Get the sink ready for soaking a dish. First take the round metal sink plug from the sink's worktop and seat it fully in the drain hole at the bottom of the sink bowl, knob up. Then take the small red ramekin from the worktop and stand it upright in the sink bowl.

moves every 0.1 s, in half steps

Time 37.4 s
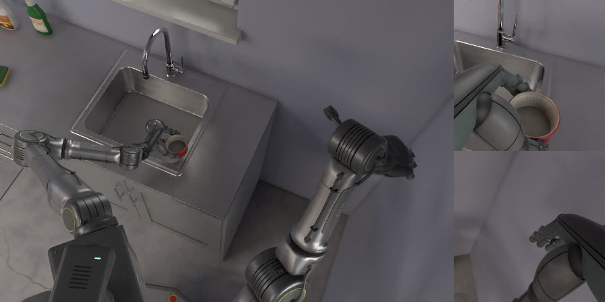C563 R582717348500600500593500536114t518487647i525624648m505625649r485625645l467623622e529726289 L460896456568573505508499400082t518490648i528390651m507392649r488449566l474450560e343834420

L425524592503450501500
L427528591501450502500
L430534588501450502500
L431536590501450502500
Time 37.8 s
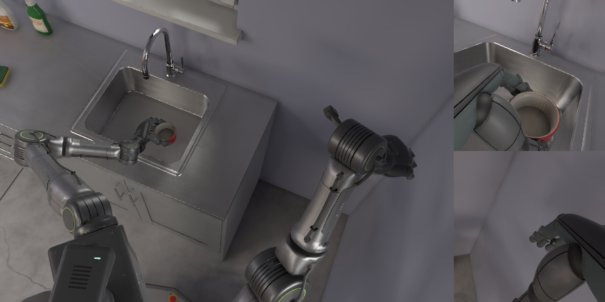C563 R582717348500600500593500536114t518487647i525624648m505625649r485625645l467623622e529726289 L446901475563573526539499408082t517490648i528390651m507392649r488449566l474450560e343834420

L431540590500450500500
L432544592500450500500
L433548593500450500500
L434552595501450502500
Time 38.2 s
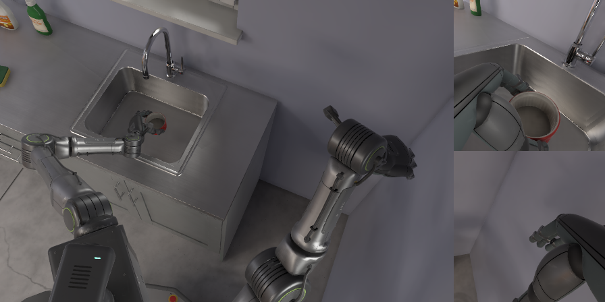C563 R582717348500600500593500536114t518487647i525624648m505625649r485625645l467623622e529726289 L434909492553573542563499423082t517490648i528390651m507392649r488449566l474450560e347840420

L436554597501450502500
L437558599499452503500
L438560600499456503500
L439564599498460501500
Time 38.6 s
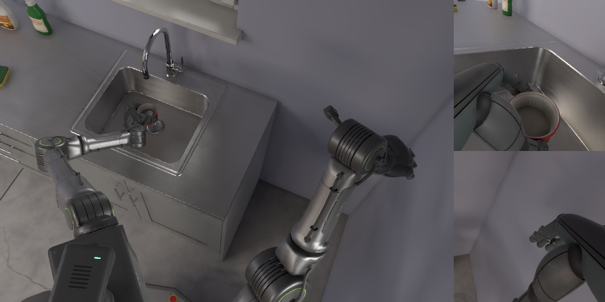C563 R582717348500600500593500536114t518487647i525624648m505625649r485625645l467623622e529726289 L424918508541574554580499440082t517490648i528390651m507392649r488449566l474450560e356848421

L439566599500464500500
L443568597501468502500t501474497m500521497
L448568594501476502500
L454564588
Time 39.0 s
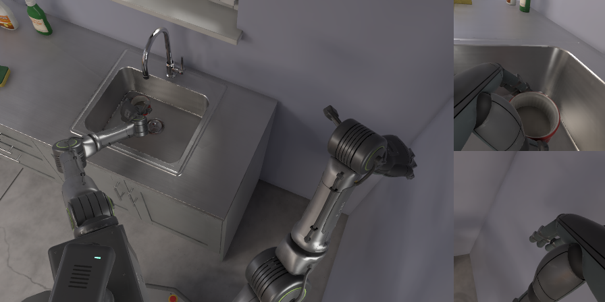C563 R582717348500600500593500536114t518487647i525624648m505625649r485625645l467623622e529726289 L413931527530574561590499457082t518490648i528390651m507392649r488449566l474450560e369856424

L464554570
L472542553
L485524528
L493512511
